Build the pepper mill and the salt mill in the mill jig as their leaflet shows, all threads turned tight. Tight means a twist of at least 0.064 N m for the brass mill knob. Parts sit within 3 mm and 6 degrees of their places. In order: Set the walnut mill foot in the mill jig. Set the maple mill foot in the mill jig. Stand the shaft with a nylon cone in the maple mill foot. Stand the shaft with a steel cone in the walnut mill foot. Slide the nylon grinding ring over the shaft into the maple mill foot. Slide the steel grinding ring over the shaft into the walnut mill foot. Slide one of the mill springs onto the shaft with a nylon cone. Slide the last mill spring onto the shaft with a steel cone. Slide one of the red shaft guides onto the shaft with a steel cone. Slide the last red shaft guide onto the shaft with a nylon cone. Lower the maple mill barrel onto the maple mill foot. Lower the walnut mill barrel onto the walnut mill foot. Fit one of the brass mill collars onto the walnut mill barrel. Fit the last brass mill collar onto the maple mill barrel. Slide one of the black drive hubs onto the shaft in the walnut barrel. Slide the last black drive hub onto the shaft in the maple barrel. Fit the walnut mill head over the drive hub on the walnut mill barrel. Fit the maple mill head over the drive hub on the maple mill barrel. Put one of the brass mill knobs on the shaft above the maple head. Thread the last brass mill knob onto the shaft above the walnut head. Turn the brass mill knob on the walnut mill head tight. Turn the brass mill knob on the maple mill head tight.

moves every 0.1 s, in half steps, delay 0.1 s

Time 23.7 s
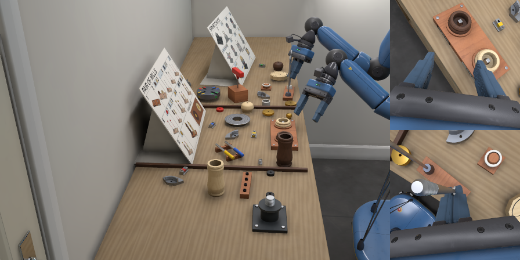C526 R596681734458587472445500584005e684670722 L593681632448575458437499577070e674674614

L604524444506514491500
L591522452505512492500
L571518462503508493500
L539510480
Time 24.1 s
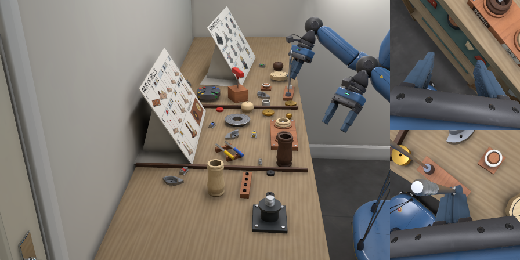C526 R596681734458587473445500584005e684670722 L614686621449579467445500583070e696674595

L513504494
hold
hold
R500482500 L500500500500502500500
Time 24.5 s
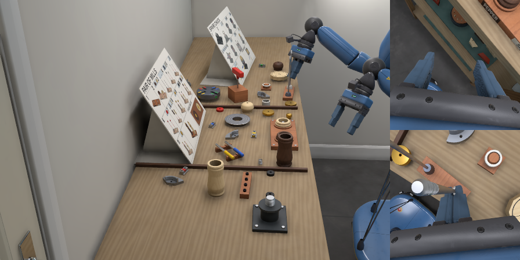C526 R596681734458587472445500584005e684670722 L617687620450580467445500584070e701673591

R501466497
R505464485500502500500 L499498498500500500500
R509472466500506500500
R516490436500508500500
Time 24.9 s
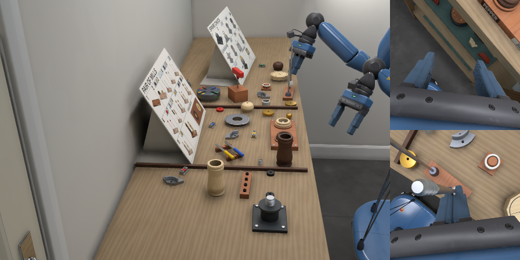C526 R597675732458587473446500584005e682669722 L617686620450580467446500584070e701673591

R519502410500508500500 L502500499
R514500394
R503492389500498500500
R489488389500494500500
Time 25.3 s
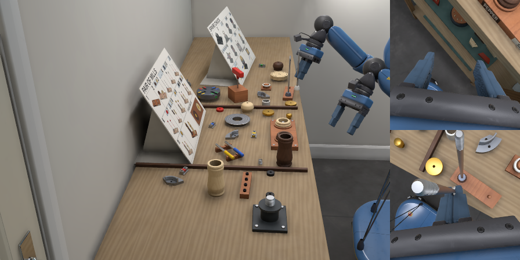C526 R600674712457587476450500587005e687672715 L617686620450580467446500584070e701673591

R474488391498492501500
R463492393498492501500
R457496395500492500500
R454496397500492500500
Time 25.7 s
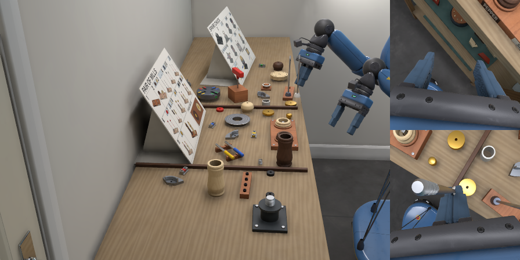C526 R594672688458587473446499584005e683671708 L617687620450580467446500584070e701673591

R452496398498492501500
R451496399498492501500
R451496399500490500500
R452500405500490500500
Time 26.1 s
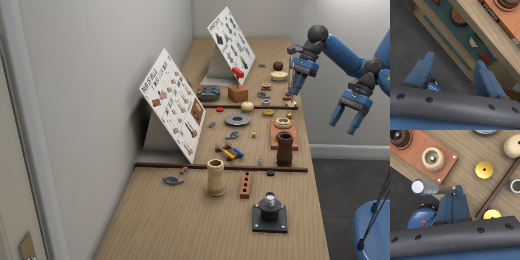C526 R583672665460587471441500580005e673666700 L617687620450580467446500584070e701673591

R456504412498492501500
R464508428498494501500
R473508449
R485504472498498501500
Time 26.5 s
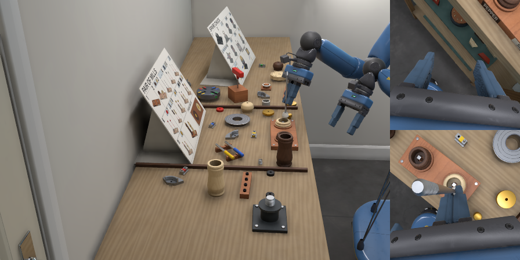C526 R575673647462587469436500577005e664660691 L617687620450580467446500584070e701673591

hold
hold
hold
hold
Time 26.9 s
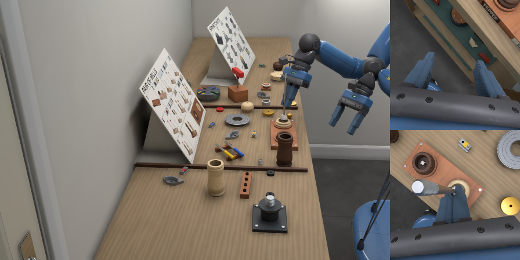C526 R574674645462587468436500577005e663658689 L617687620450580467446500584070e701673591

hold
R498510501
R497520502
R498520501
R500514500
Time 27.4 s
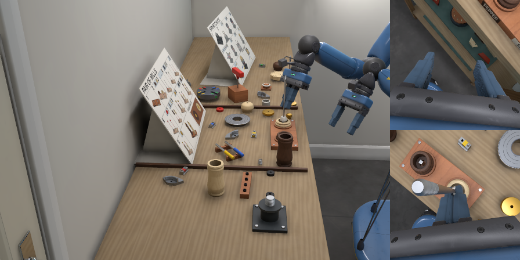C526 R573676645462587468436500577005e663659690 L617687620450580467446500584070e701673591

R500512500
R500512500
R500508500
hold
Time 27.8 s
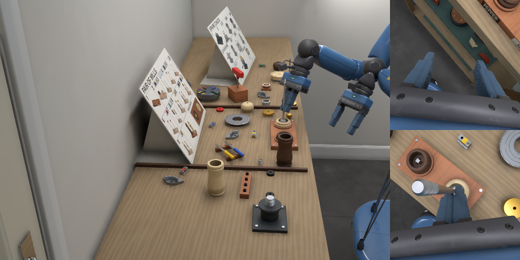C526 R573679645462587468436500577005e664659690 L617687620450580467446500584070e701673591

hold
R501502502500500500515
hold
hold
hold
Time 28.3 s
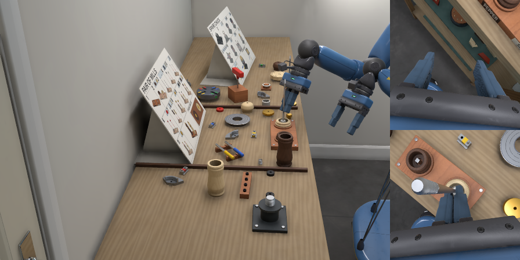C526 R573679645462586468436500576013e665660690 L617687620450580467446500584070e701673591

hold
hold
R505490504
R515472512
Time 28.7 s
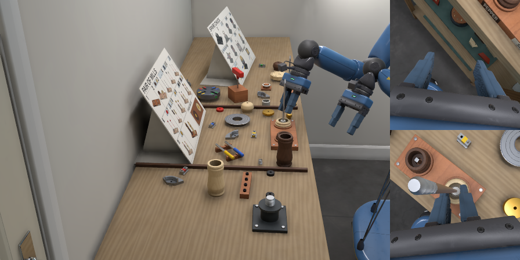C526 R573679645462586468436500577020e665660690 L617687620450580467446500584070e701673591

R521458527 L497498521500504500464
R523450544500498500500 L489496554500508500500
R514452571 L482494584500514500500
R498462598498496501500 L477494606501520497500
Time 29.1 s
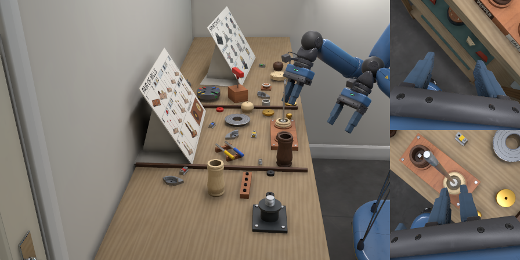C526 R577671651461586468435500576020e665661692 L616686625449580469448500585070e697674593

R488468616498494501500 L475494618501524497500
R487470622498494501500 L474492620502524499500
R486468620498494504500 L476490619502522499500
R485468618498494504500 L479490617501520497500
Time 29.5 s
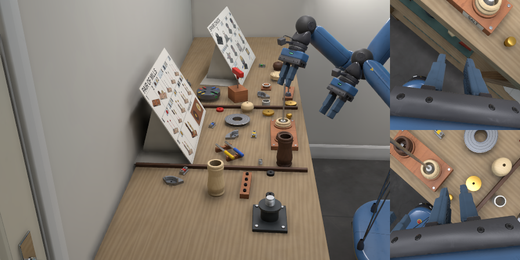C526 R576664675462586465433500574020e662660703 L610685650445581478463500593034e684675606

R487474622498492504500 L479488617502518496500
R490482622495492503500 L479486617504518495500
R497492623493494507500 L480486619503516493500
R506504622491494508500 L482486618502516492500
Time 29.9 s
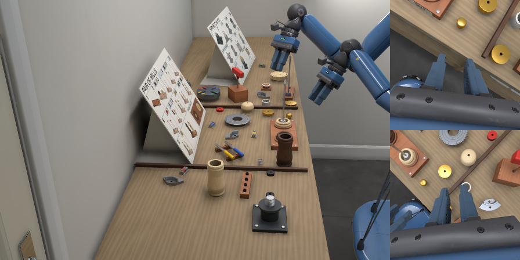C526 R573658701461583460428500570020e658657716 L606682675445582486476500597034e674673624

R513512619489492509500 L482486618502516492500
R520516618489492512500 L482486618503516493500
R522518607490492511500 L482488606503516493500
R521516590491494508500 L484490588502514496500
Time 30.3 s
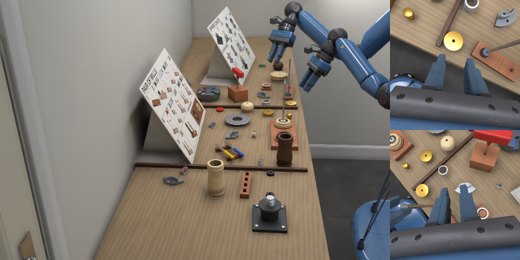C526 R575660728458576451425500566020e662657730 L601679702448585493487501599034e665664643

R514510560494496506500 L490494559502510499500
R506504525 L494498525502504499500
R502500503
hold
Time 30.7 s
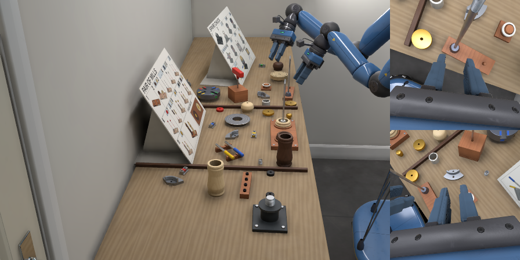C526 R578663742456572446422500563020e665657737 L599678716450587497495501600034e662658652

R501498497
hold
L497500499500500500488
L483506499
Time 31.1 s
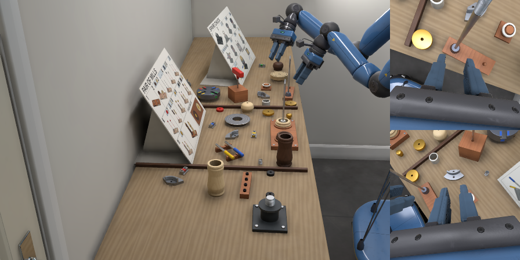C526 R578662742456572446422500563020e665657737 L599678715450587497494500600034e661659651

L468512499
L465512496
L470508498
L485506498
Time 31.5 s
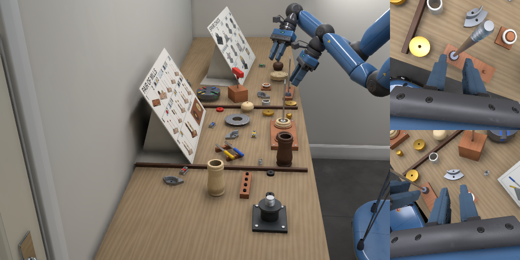C526 R578662742456572446422500563020e665657737 L593680715450587497494500600023e659658651

hold
hold
L500498500500500500478
hold
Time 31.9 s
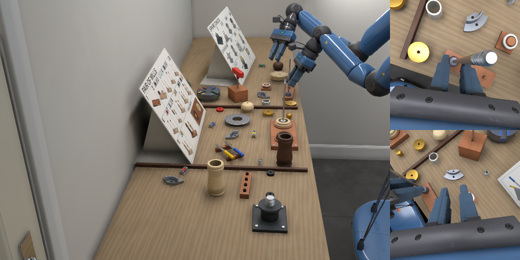C526 R578662742456572446422500563020e665657737 L591681714450587497494500600022e658657651

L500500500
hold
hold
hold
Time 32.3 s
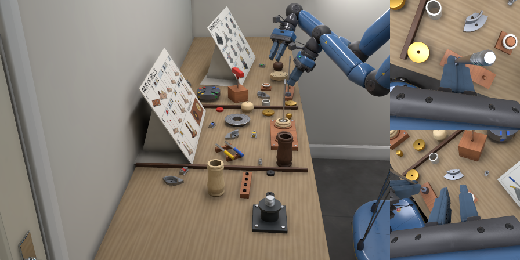C526 R578662742456572446422500563020e665657737 L591681715450587497494500600004e658657651

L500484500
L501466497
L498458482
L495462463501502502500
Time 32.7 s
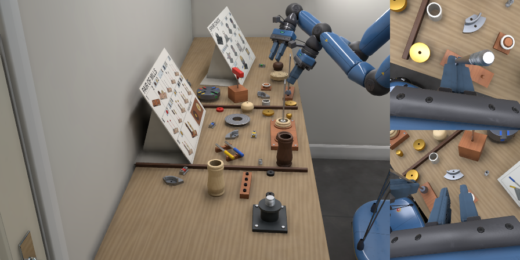C526 R578662742456572446422500563020e665657737 L591678714450587497495500600004e658657652

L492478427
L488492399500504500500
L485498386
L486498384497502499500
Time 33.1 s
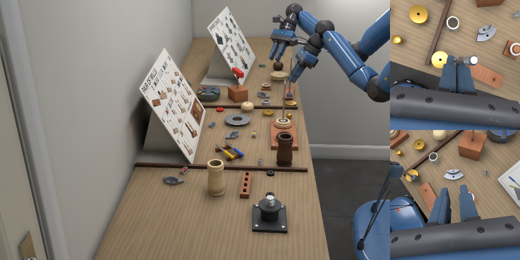C526 R578662742456572446422500563020e665657737 L589672700450587499497499600006e658662644

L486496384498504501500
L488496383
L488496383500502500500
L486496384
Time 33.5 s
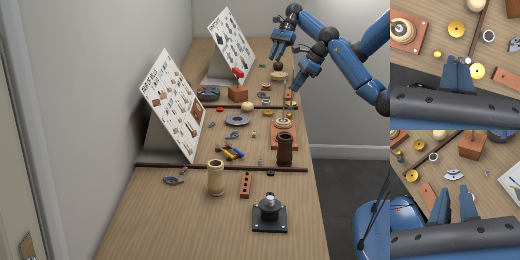C526 R578662742456572446422500563020e665657737 L587672674450586500499499600005e661669628

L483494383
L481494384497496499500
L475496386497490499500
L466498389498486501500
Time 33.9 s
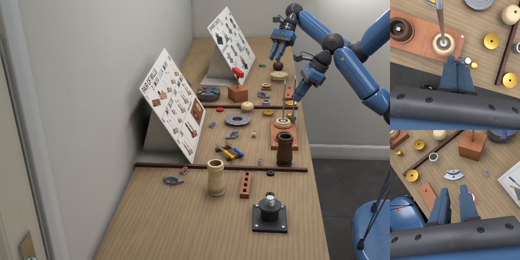C526 R578662742456572446422500563020e665657737 L583671648450587500499500600005e664672617

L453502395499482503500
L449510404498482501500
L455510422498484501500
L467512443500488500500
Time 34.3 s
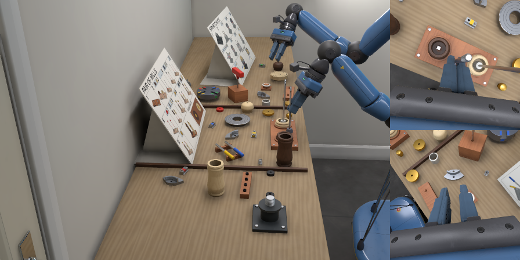C526 R578662742456572446422500563020e665657737 L574671625450587494488500599005e662672611

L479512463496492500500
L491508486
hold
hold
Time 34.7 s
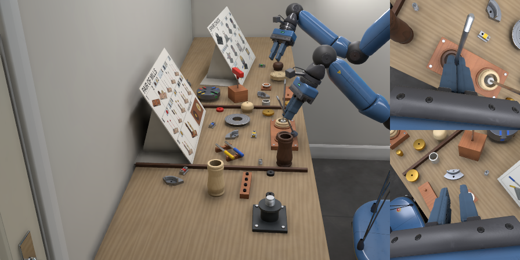C526 R578662742456572446422500563020e665657737 L570672617451587493482498598005e660672610

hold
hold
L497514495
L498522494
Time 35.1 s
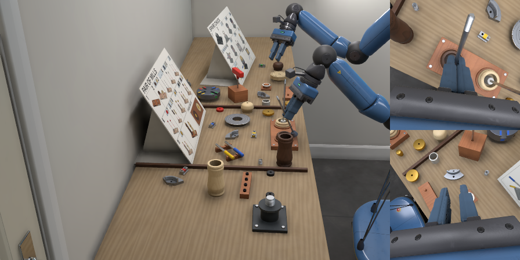C526 R578662742456572446422500563020e665657737 L570672617451587493482498598005e660672609

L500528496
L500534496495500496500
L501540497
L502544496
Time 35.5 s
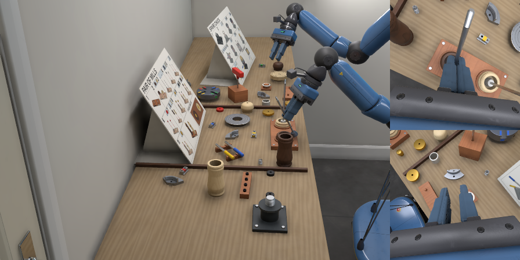C526 R579662742456572446422499563020e665657737 L569673617447585492482498598005e662672609

L503544498
hold
hold
hold
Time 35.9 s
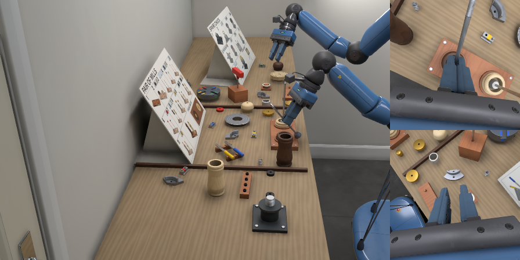C526 R578662741456572446422500563020e665657737 L569676616450586491482499598005e662672609

L506512501
L503510501500502496500
L501508502499512498500
L501508502499518498500
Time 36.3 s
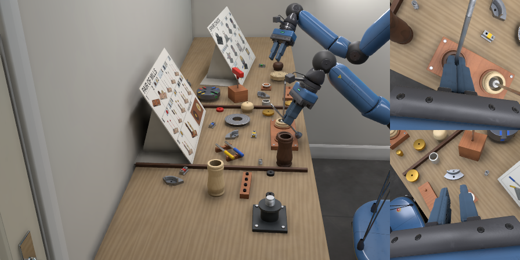C526 R578662742456572446422500563020e665657737 L570676617450586492483499599005e662672609

L500508500499504498500
L500508500497482499500
L499508503497472499500
L499508506500470500500
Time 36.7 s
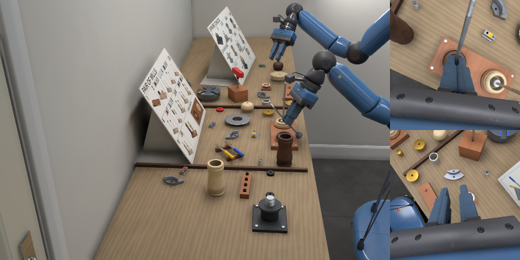C526 R579662742456572446422500563020e665657737 L570676616451587490480501598005e662672609

L499508506501470502500
L499508506501470502500
L497508507501470502500
L497508507501472502500
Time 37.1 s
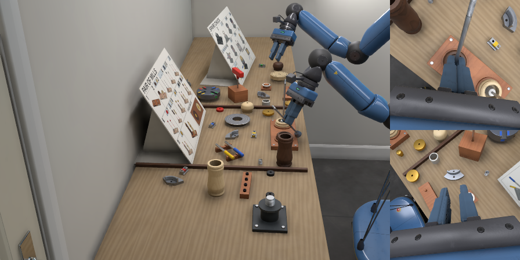C526 R578662741456572446422500563020e665657737 L570677616455587479459501591005e660672611

L498510504500490500500
L498514504500508500500
hold
L501512502500504500500
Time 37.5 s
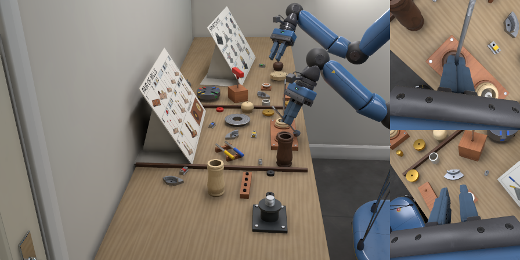C526 R578662742456572446422500563020e665657737 L569677617455587478455500589005e659671612

hold
hold
L499506503
L501500502
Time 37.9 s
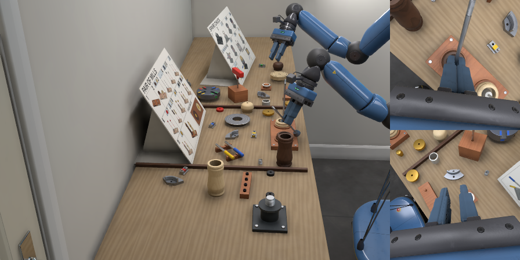C526 R578662742456572446422500563020e665657737 L569677617455587478456499590005e659671612

L501494502
L499488503
hold
hold
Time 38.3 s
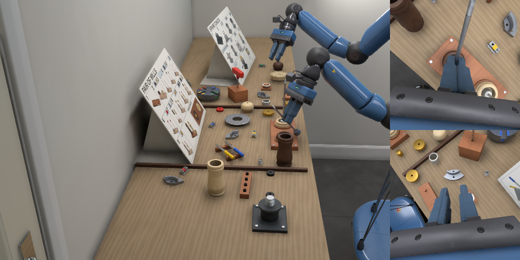C526 R578662742456572446422500563020e665657737 L569675617455587478456500590005e658671612

hold
hold
L502504503
L503510505
L502514503
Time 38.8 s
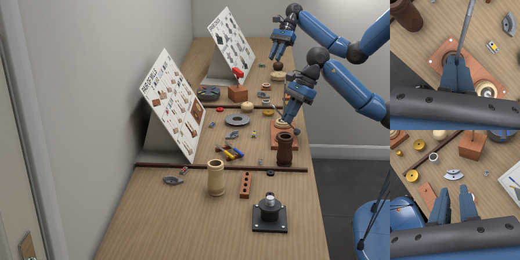C526 R578662742456572446422500563020e665657737 L570676617455587478456500590005e659671612

L501514502
hold
hold
hold
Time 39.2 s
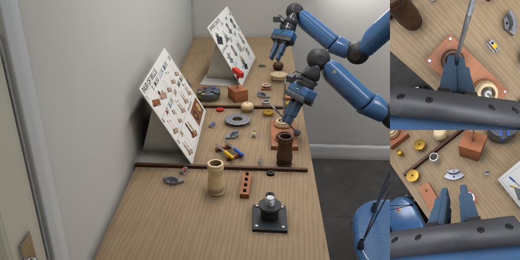C526 R579662742456572446422499563020e665657737 L570677617455586478456500590005e659671612

L500510500
L500506500500498500500
L500504500500488500500
L500504500500478500500
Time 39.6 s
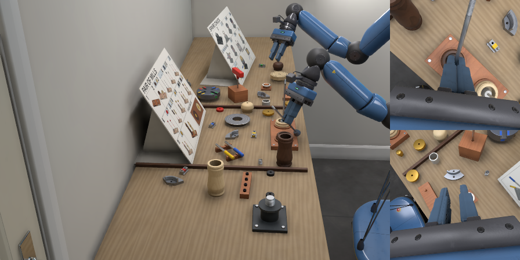C526 R578662742456572446422500563020e665657737 L570677617455586477455500589005e659671612

L498504501500472500500
L499504503500472500500
L499504503501472502500
L498504501501476502500
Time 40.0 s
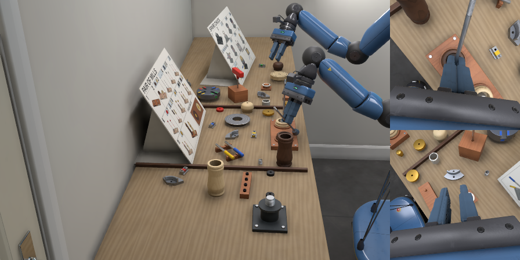C526 R578662742456572446422500563020e665657737 L570677618461587469440501580005e656670614

L499504498500498500500
L499504498500524500500
L501504497500534500500
L502504496498536501500
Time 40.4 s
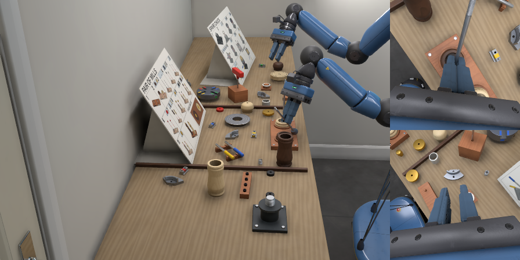C526 R578662742456572446422500563020e665657737 L569677618461587470439500579005e656670614

L502504496498538501500
L501504497497538499500
L501504497497538499500
L501504497500538500500
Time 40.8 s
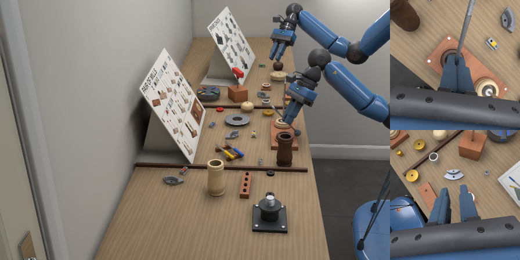C526 R578662742456572446422500563020e665657737 L570677618454587482463500593005e660672611

L501504497500536500500
L500504496498532501500
L501508497498514501500
L499508498500496500500
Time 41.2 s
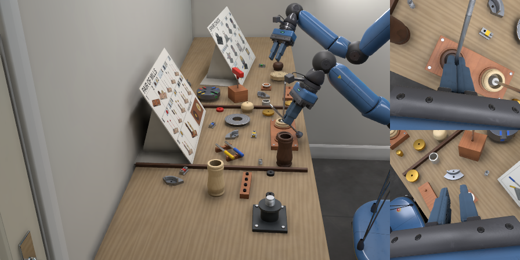C526 R578662742456572446422500563020e665657737 L570677617450587494488500599005e663673609

L498506501500492500500
L497500502499496503500
hold
hold
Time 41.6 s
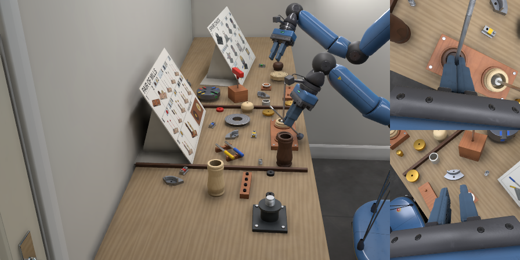C526 R578662742456572446422500563020e665657737 L570678617451587492486501599005e663673609

L498486501
L501472502
L502460499499500510500
L499454498499500517500
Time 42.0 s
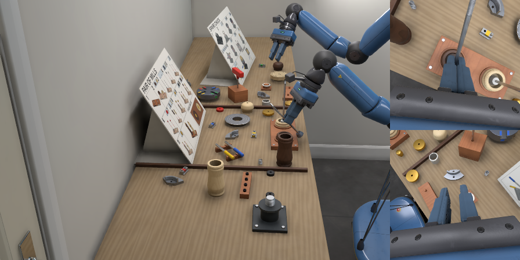C526 R578662742456572446422500563020e665657737 L570675617450586492485500599005e662672609

L497460499496498524500
L496472500495498529500
L496482500495498534500
L496490498495496534500
